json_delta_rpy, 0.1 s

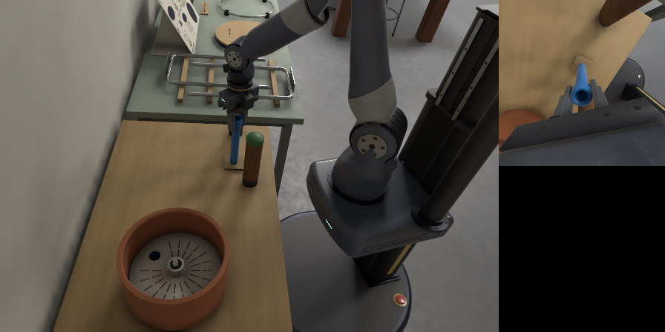R 325 -265 166, 0 0 -100, -90 -44 0, 33. Base. Camera 591 545 839, -26 -66 -70, -95 29 8

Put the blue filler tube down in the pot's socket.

{"arm": {"grip": 0.00}}
